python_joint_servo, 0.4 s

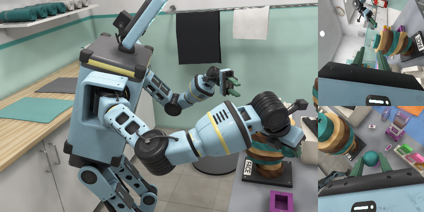R joints 96 59 -51 73 -87 82 -28, 616 -433 248, 41 39 -83, 63 -78 -5, 43. L joints 53 7 -19 108 74 -58 55, 531 -22 275, 32 -95 0, 0 0 -100, 37. Torso joints 447. Base. Camera 340 -1202 765, -11 90 -42, 99 7 -10
right.servo_j([1.672, 1.031, -0.892, 1.274, -1.518, 1.435, -0.486])
right.gripper.move(0.043)
left.servo_j([0.929, 0.122, -0.339, 1.877, 1.298, -1.007, 0.963])
left.gripper.move(0.037)
torso.move(0.447)
base.move(0.000, 0.000, 0.000)

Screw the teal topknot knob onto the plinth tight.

right.servo_j([1.752, 0.894, -0.905, 1.408, -1.548, 1.481, -0.314])
right.gripper.move(0.032)
